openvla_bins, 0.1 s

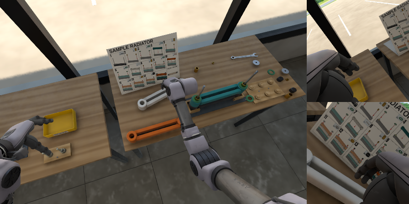R 83 -55 868, -2 45 89, -48 -79 39, 68, tips 15 5 124, 24 89 125, 5 89 125, -11 40 66, -27 38 60. L -382 123 538, 19 37 91, 30 86 -42, 96, tips 15 12 123, 26 -105 124, 5 -106 125, -16 -106 122, -40 -102 103. Base. Head -17 64. Camera 874, 0 -44 -90

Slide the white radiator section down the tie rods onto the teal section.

126 130 130 128 128 127 182 128 128 128 128 128 128 128 128 128 128 128 128 128 128 128 128 128 128 128 128 128 255 128 128 128 128 128 128 128 128 128 128 128 128 128 128 128 128 128 128 128 128
